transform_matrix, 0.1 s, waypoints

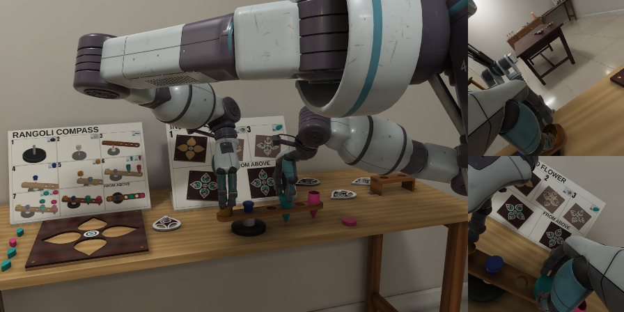R 571 102 97, 1 5 -100, 100 -1 1, 32, tips 23 35 152, 34 86 154, 9 87 154. L 563 284 99, 0 -1 -100, 100 0 0, 17, tips 22 -39 153, 34 -77 155, 9 -75 154. Base. Camera -558 493 514, 95 -20 -25, -21 -98 -2
right matrix: 0.009 1.000 0.014 0.571 0.999 -0.009 0.047 0.102 0.047 0.014 -0.999 0.097; gripper: 0.032; thumb: 0.023 0.035 0.152; index: 0.034 0.086 0.154; middle: 0.009 0.087 0.154
left matrix: 0.003 1.000 0.002 0.563 1.000 -0.003 -0.006 0.284 -0.006 0.002 -1.000 0.099; gripper: 0.017; thumb: 0.022 -0.039 0.153; index: 0.034 -0.077 0.155; middle: 0.009 -0.075 0.154
base: 0.000 0.000 0.000

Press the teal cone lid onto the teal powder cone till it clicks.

right matrix: 0.008 1.000 0.017 0.571 0.999 -0.009 0.052 0.103 0.052 0.016 -0.998 0.097; gripper: 0.033; thumb: 0.023 0.034 0.152; index: 0.034 0.087 0.154; middle: 0.010 0.087 0.154
left matrix: 0.001 1.000 0.002 0.562 1.000 -0.001 0.000 0.284 0.000 0.002 -1.000 0.100; gripper: 0.015; thumb: 0.022 -0.041 0.153; index: 0.034 -0.076 0.155
base: -0.001 0.000 0.000
